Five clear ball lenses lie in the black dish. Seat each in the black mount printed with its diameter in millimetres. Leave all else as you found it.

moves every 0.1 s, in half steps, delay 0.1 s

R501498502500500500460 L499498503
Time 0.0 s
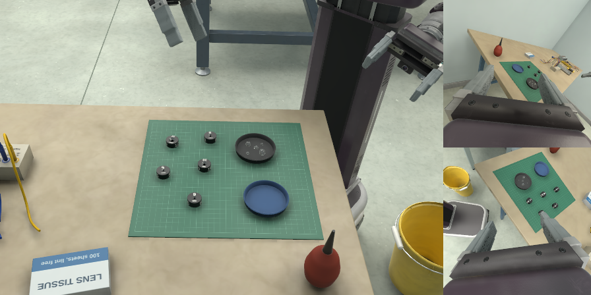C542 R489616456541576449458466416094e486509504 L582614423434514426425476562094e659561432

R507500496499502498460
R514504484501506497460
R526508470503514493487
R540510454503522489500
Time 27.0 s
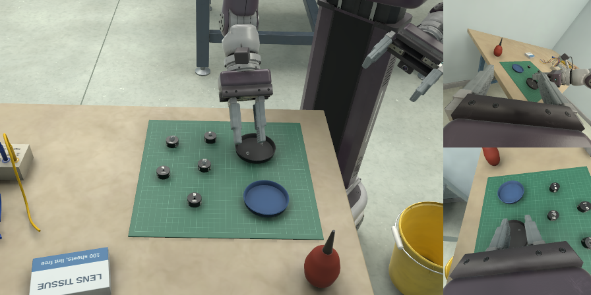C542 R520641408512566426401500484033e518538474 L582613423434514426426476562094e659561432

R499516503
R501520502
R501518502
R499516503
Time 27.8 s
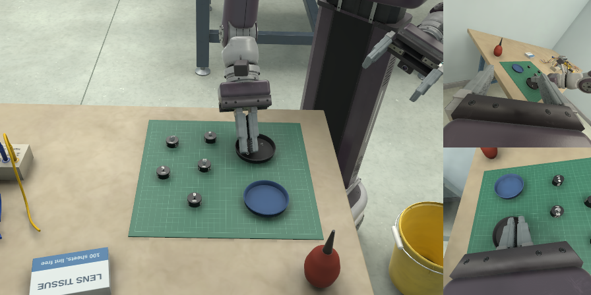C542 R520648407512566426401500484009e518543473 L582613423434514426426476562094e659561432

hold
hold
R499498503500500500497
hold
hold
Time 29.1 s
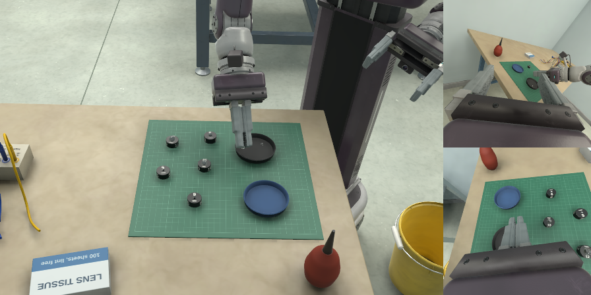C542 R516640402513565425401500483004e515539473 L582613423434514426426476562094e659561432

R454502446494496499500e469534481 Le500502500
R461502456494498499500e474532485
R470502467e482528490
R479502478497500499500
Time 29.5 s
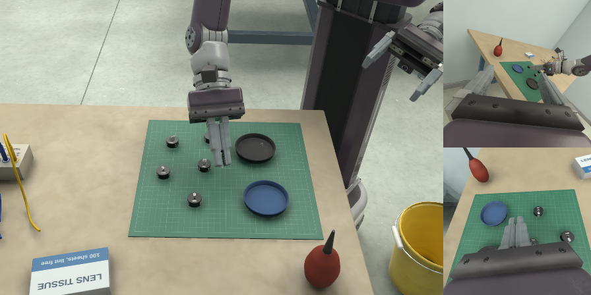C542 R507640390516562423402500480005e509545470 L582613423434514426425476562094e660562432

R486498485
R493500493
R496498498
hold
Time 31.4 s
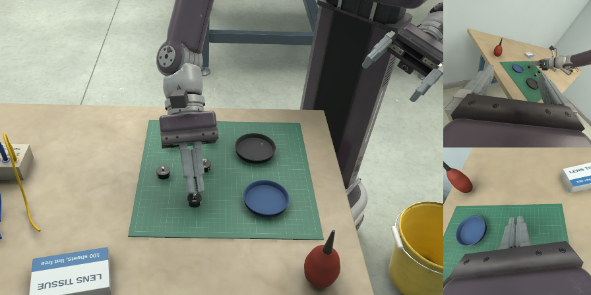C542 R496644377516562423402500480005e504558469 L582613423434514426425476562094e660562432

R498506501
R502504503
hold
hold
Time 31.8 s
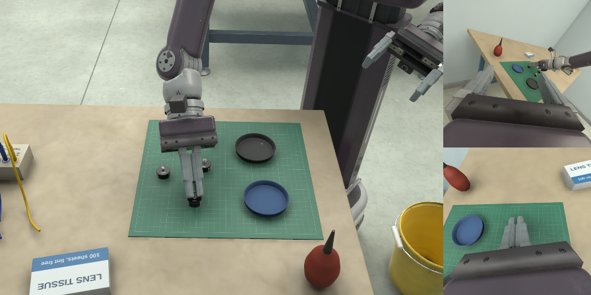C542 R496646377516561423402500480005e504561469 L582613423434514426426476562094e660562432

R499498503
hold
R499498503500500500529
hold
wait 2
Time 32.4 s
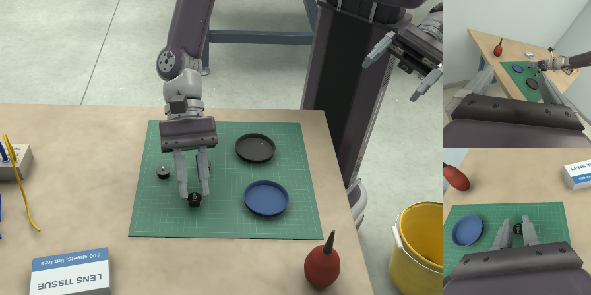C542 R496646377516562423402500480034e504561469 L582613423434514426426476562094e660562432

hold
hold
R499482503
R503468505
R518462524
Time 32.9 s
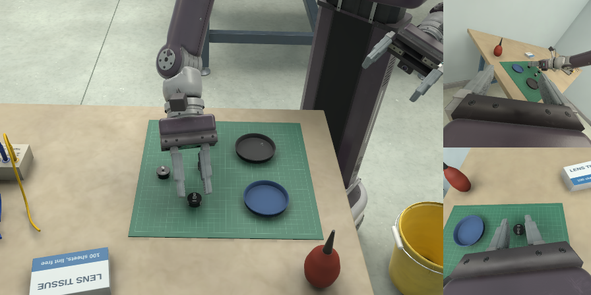C542 R496643377516561423402500480034e504558469 L582613423434514426426476562094e660562432

R536468546503500501500
R551482563506498501500
R563496574506498501500
R566504579507498500500
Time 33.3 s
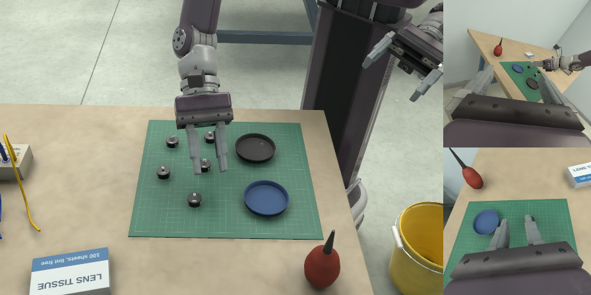C542 R504639387515563424402499480034e507547470 L582613423434514426426476562094e660562432

R566506579507498500500
R561508575506500501500
R557508568506500501500
R550506561
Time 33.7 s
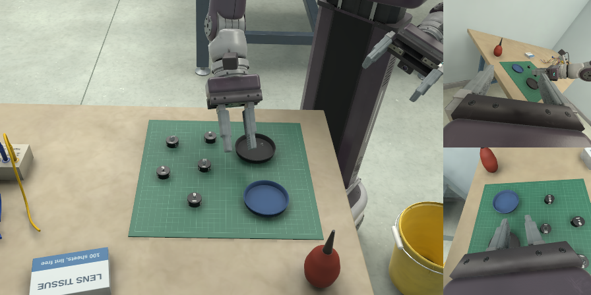C542 R518640404514566427402499480034e516537473 L582613423434514426426476562094e659562431

R542504552
R535502542502498499500
R527502532
R519500523
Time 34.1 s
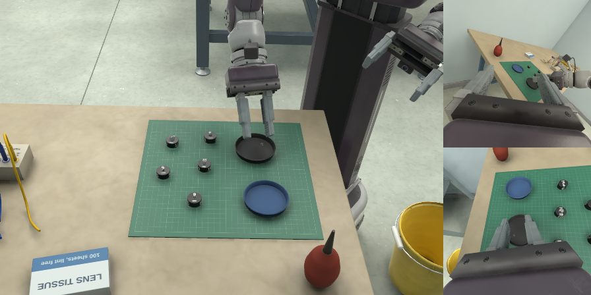C542 R525641412515567427402500479034e519536474 L582613423434514426426476562094e659562431

R511500517
hold
R500500504
hold
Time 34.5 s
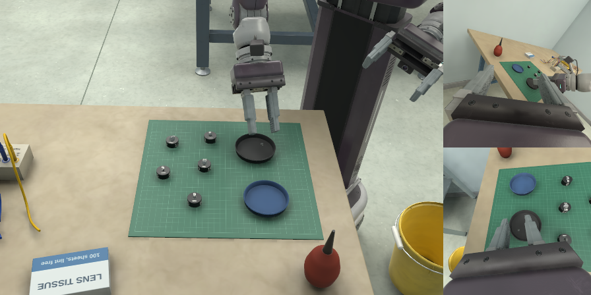C542 R527641414515567428402500479034e521535474 L582613423434514426426476562094e660562431

hold
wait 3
R501506502500500500476
R501514502
R501516502
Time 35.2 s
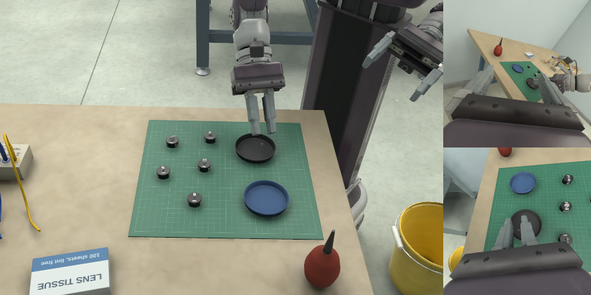C542 R528642415515567428402500479010e521536474 L582613423434514426426476562094e660562431

R499516503
R499516503
R499512503
R499510503
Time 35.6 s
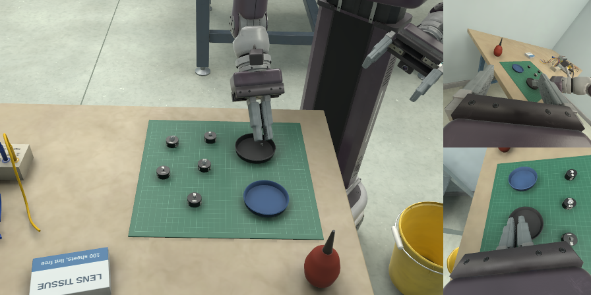C542 R528646414515567428402500479009e521539473 L582613423434514426426476562094e660562431

R499508503
R499504503
R499502503
hold
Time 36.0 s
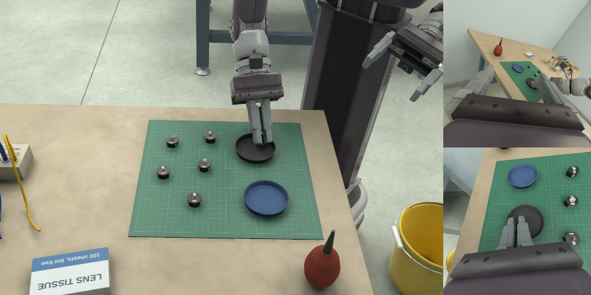C542 R528648415515567428402500479009e521541473 L582613423434514426426476562094e660562431

hold
hold
R501498502500500500497
hold
R499498503500500500497
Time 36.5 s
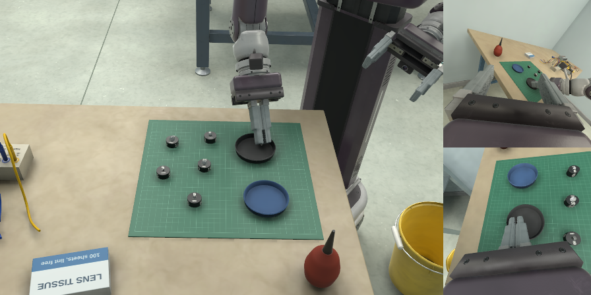C542 R528648415515567428402500479004e521541473 L582613423434514426426476562094e660562431

hold
R499490503
R501474502500500500505
R488460496
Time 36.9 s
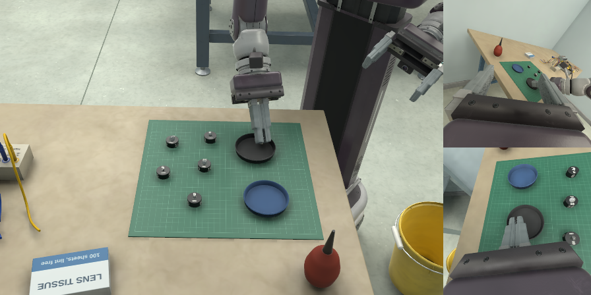C542 R528645414515567428402500479003e521539473 L582613423434514426426476562094e659562431

R467456488
R439464477497500499500
R415484466494500499500
R406502462493500497500
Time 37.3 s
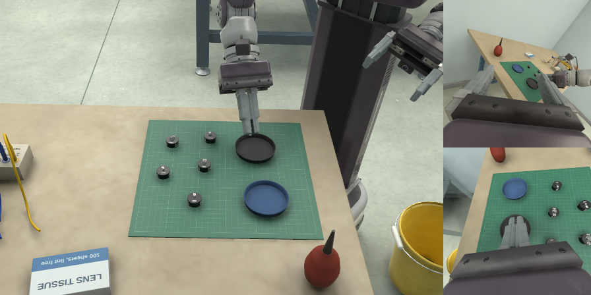C542 R519639411516567427402500479004e516534475 L582613423434514426426476562094e660562431

R407506464494500499500
R416504468496502500500
R428502472496502500500
R439502477
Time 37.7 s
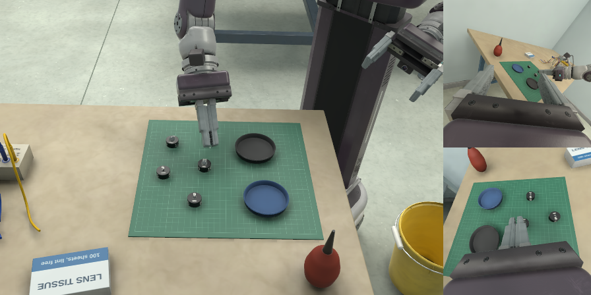C542 R500640403516564425402500479004e504540475 L582613423434514426425476562094e660562431

R451500481497500499500
R465500486
R476500492
R486498497
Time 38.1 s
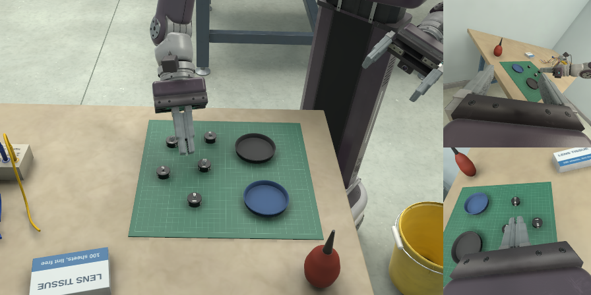C542 R491641399517563424402501479004e498545476 L582613423434514426425476562094e660562432

hold
hold
hold
hold
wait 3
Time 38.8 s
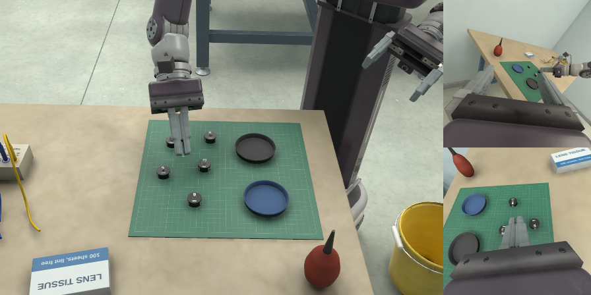C542 R490641398516563424402500479004e497546476 L582613423434514426426476562094e660562431

R491500496
R480500491
R472500489
R472500489
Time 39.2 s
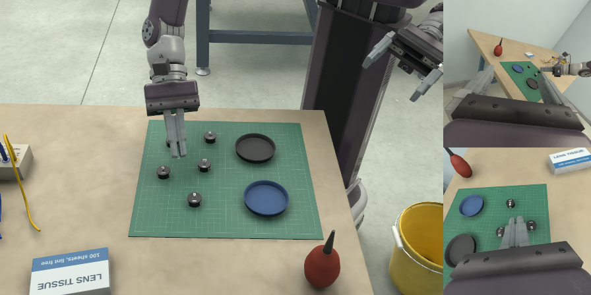C542 R487641397517563424402500479004e496547476 L582613423434514426426476562094e660562432

R474502488
R476504489
R484508493
R489510497
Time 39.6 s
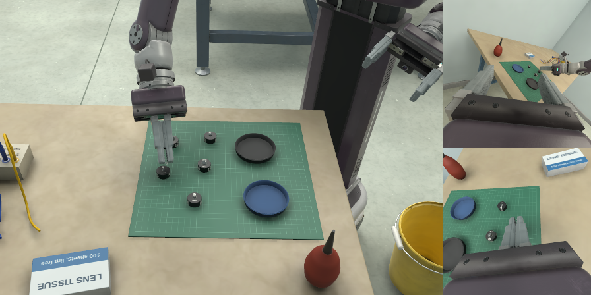C542 R482643394517563424402500479004e493552476 L582613423434514426425476562094e660562432

R493510500
R498510501
R499508503498500501500
R499504503
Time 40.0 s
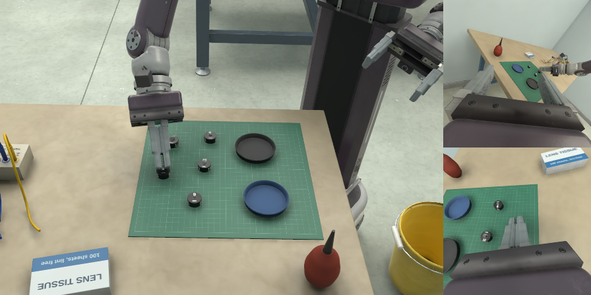C542 R481645393516563424402500479004e493554476 L582613423434514426425476562094e660562432

hold
hold
R501498502500500500530
hold
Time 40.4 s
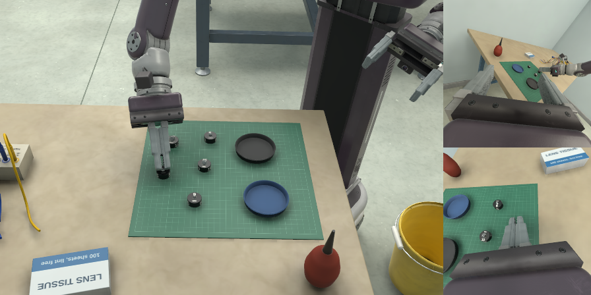C542 R481646393516563424402500479004e493555476 L582613423434514426426476562094e660562432

hold
hold
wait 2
R500484504500500500540
R500470504500500500540
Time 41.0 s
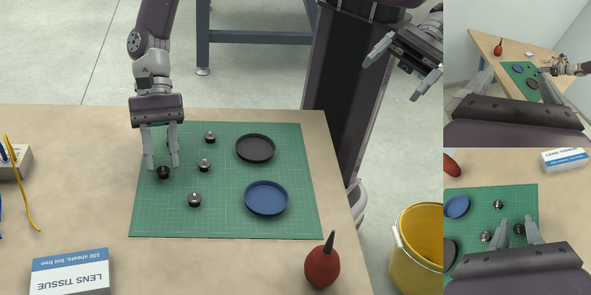C542 R481646393516563424402500479034e493555476 L582613423434514426426476562094e660562432

R501452509500500500540
R502438518500500500522
R504430537
R506430555
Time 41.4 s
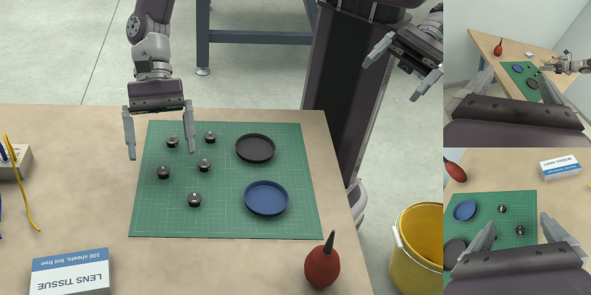C542 R481637395516563424402500479094e493546477 L582614423434514426426476562094e660562432

R507438564
R507450564
R506462555
R506470543
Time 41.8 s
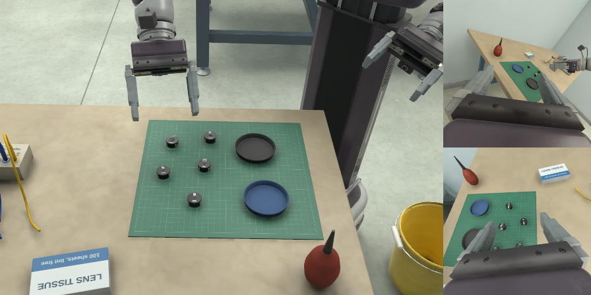C542 R482624407515563424402499480094e493529483 L582613423434514426426476562094e660562432

R504478533
R503484524
R502490515
R501496506
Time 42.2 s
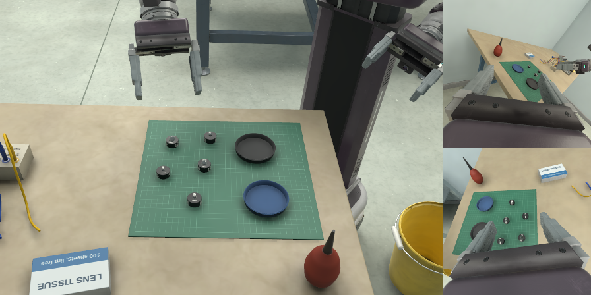C542 R483619414516563424402500479094e493523487 L582613423434514426426476562094e659562431

hold
hold
hold
hold
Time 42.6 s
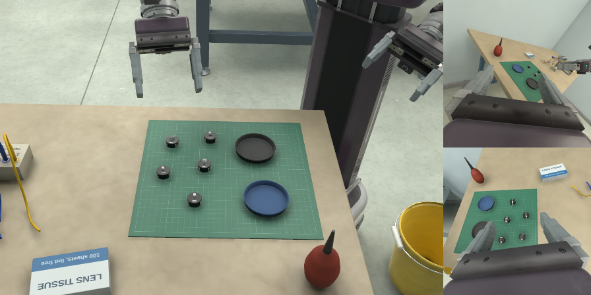C542 R483619414516563424402500479094e493522487 L582613423434514426426476562094e660562431

hold
hold
hold
hold
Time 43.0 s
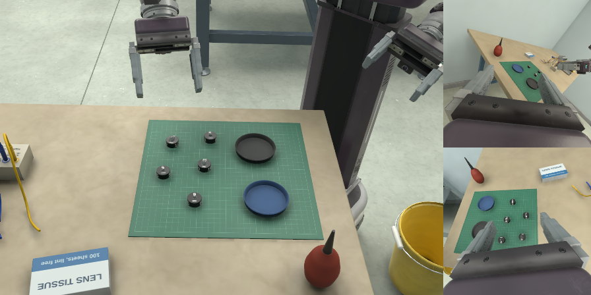C542 R483619414516563424402500479094e493522487 L582613423434514426426476562094e660562431

hold
hold
hold
hold
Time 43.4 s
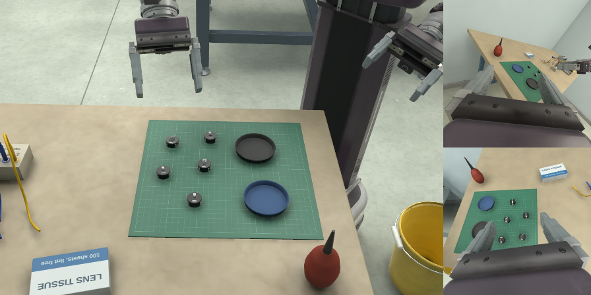C542 R483619414516563424402500479094e493522487 L582613423434514426426476562094e660562431

done
